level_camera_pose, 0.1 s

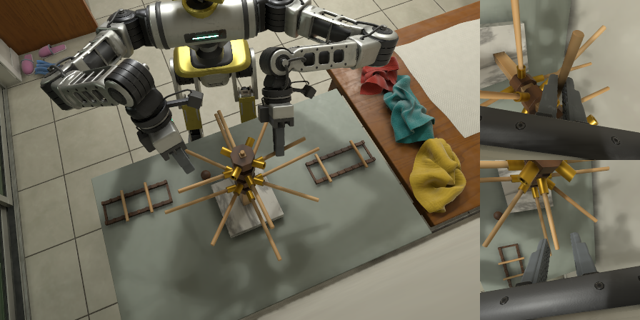R -140 604 274, 28 92 -27, 43 -36 -83, 30. L 68 700 345, 5 73 -69, 15 -68 -71, 9. Base. Camera 1005, -4 91 42, 100 4 0
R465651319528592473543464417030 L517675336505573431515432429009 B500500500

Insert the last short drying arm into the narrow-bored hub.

R465651319527592473543464417030 L517675336505573431515432429030
